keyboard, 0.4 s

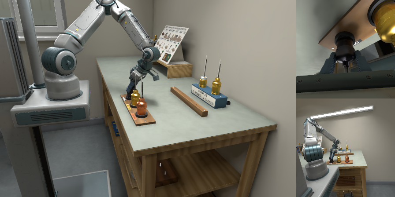R -85 360 992, -46 86 20, -39 1 -92, 46. Base. Camera 432, 1 39 92, 100 -2 0

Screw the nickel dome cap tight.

> r5 z10
